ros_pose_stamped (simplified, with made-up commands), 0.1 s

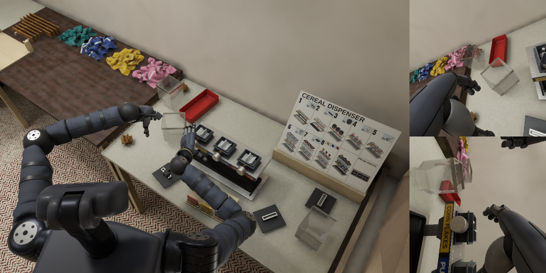R 626 -141 231, 53 -54 -65, 83 50 25, 96, tips 15 -29 113, 21 123 112, 4 124 113, -12 125 110, -30 121 88. L 651 69 308, 0 1 -100, -100 3 0, 77, tips 15 -1 124, 24 -92 126, 6 -93 126, -10 -40 66, -22 -39 59. Base. Camera -195 -320 1337, 61 11 -78, 12 -99 -5
right_pose: {position: {x: 0.6262, y: -0.1407, z: 0.2313}, orientation: {x: 0.488, y: 0.767, z: -0.096, w: 0.405}}
right_gripper: {position: 0.0960}
right_thumb: {thumb_x: 0.0151, thumb_y: -0.0288, thumb_z: 0.1126}
right_index: {index_x: 0.0211, index_y: 0.1235, index_z: 0.1121}
right_middle: {middle_x: 0.0041, middle_y: 0.1241, middle_z: 0.1132}
right_ring: {ring_x: -0.0121, ring_y: 0.1250, ring_z: 0.1095}
right_little: {little_x: -0.0295, little_y: 0.1210, little_z: 0.0883}
left_pose: {position: {x: 0.6509, y: 0.0693, z: 0.3080}, orientation: {x: -0.695, y: 0.719, z: 0.000, w: 0.003}}
left_gripper: {position: 0.0766}
left_thumb: {thumb_x: 0.0149, thumb_y: -0.0010, thumb_z: 0.1245}
left_index: {index_x: 0.0237, index_y: -0.0922, index_z: 0.1256}
left_middle: {middle_x: 0.0064, middle_y: -0.0929, middle_z: 0.1255}
left_ring: {ring_x: -0.0097, ring_y: -0.0401, ring_z: 0.0657}
left_little: {little_x: -0.0215, little_y: -0.0393, little_z: 0.0594}
base: {forward: 0.0000, left: 0.0000, turn_left: 0.000}

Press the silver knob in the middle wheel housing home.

right_pose: {position: {x: 0.6263, y: -0.1544, z: 0.2410}, orientation: {x: 0.555, y: 0.743, z: -0.082, w: 0.364}}
right_thumb: {thumb_x: 0.0152, thumb_y: -0.0303, thumb_z: 0.1115}
right_index: {index_x: 0.0210, index_y: 0.1240, index_z: 0.1118}
right_middle: {middle_x: 0.0041, middle_y: 0.1243, middle_z: 0.1133}
right_ring: {ring_x: -0.0121, ring_y: 0.1250, ring_z: 0.1096}
right_little: {little_x: -0.0295, little_y: 0.1210, little_z: 0.0884}
left_pose: {position: {x: 0.6510, y: 0.0693, z: 0.3080}, orientation: {x: -0.695, y: 0.719, z: 0.000, w: 0.003}}
left_thumb: {thumb_x: 0.0149, thumb_y: -0.0011, thumb_z: 0.1245}
left_index: {index_x: 0.0238, index_y: -0.0920, index_z: 0.1256}
left_middle: {middle_x: 0.0064, middle_y: -0.0927, middle_z: 0.1255}
left_ring: {ring_x: -0.0098, ring_y: -0.0407, ring_z: 0.0649}
left_little: {little_x: -0.0213, little_y: -0.0392, little_z: 0.0588}
